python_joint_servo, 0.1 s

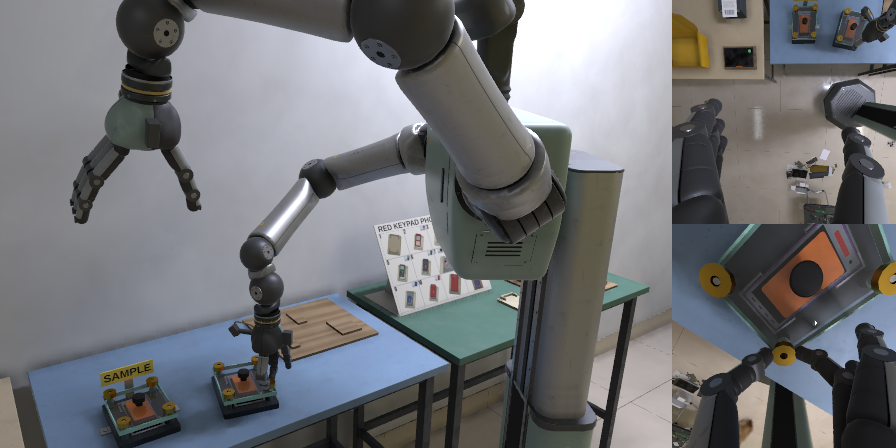R joints 68 33 -103 91 -65 -19 -110, 469 -168 846, 0 0 -100, -23 -97 1, 21, tips 0 -20 145, 23 82 144, 0 19 146, -23 79 145. L joints 143 37 -124 86 -79 39 164, 591 258 1387, 20 -17 -97, -87 -49 -9, 126, tips 0 76 145, 23 -74 147, 0 -74 147, -23 -74 147. Torso joints 882. Base. Camera 337 1012 1588, -2 -96 -29, -100 1 1
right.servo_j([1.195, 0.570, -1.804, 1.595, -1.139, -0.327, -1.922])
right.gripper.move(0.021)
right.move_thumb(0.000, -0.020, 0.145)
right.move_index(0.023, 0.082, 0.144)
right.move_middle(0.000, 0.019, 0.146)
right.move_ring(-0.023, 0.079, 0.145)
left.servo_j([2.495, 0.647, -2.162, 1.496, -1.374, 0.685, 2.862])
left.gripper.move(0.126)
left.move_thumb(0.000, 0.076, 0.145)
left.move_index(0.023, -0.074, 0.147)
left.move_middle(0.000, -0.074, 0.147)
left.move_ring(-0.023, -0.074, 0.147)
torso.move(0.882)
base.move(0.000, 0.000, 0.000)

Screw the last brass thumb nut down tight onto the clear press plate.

right.servo_j([1.182, 0.570, -1.785, 1.591, -1.152, -0.339, -1.822])
right.gripper.move(0.007)
right.move_thumb(0.000, -0.013, 0.142)
right.move_middle(0.000, 0.007, 0.142)
left.servo_j([2.495, 0.646, -2.163, 1.495, -1.374, 0.686, 2.861])
